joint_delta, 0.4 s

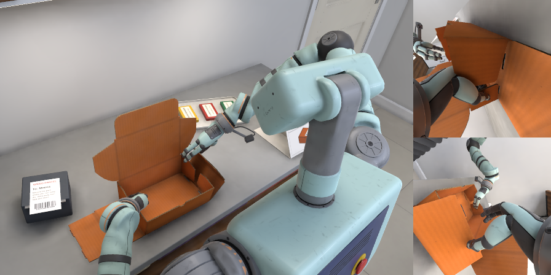R joints 118 66 -133 117 43 16 10, 466 -117 932, 38 22 -90, -11 97 19, 60, tips 12 6 104, 18 81 105, 3 74 105. L joints 18 27 -23 117 53 -62 -53, 492 99 837, 77 -1 -64, 0 100 0, 0, tips 9 -29 104, 17 -38 103, 3 -39 104. Torso joints 230. Base. Camera -118 450 1669, 54 -56 -63, -66 -75 10

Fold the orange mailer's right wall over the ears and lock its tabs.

R246629838648587258553497t500500500i500492500m500501500 L499501499499498507494501t504466483i498519487m502511492 B500500500
